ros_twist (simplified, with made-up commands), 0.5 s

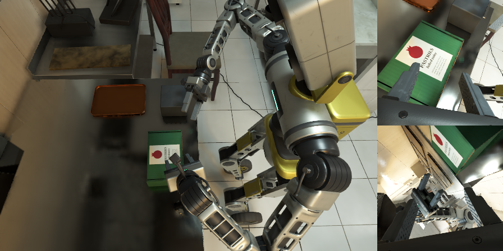R 356 -72 158, 35 89 -29, -44 -12 -89, 70. L 403 109 147, 22 -74 -64, -96 -29 0, 60. Base. Camera 390 385 846, -3 -51 -86, -100 4 2

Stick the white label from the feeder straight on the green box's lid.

right_twist: {linear: {x: 0.000, y: 0.000, z: 0.000}, angular: {x: 0.00, y: 0.00, z: 0.00}}
right_gripper: {position: 0.070}
left_twist: {linear: {x: -0.004, y: 0.142, z: 0.064}, angular: {x: 0.00, y: 0.00, z: 0.00}}
left_gripper: {position: 0.070}
cmd_vel: {linear: {x: 0.000, y: 0.000}, angular: {z: 0.000}}
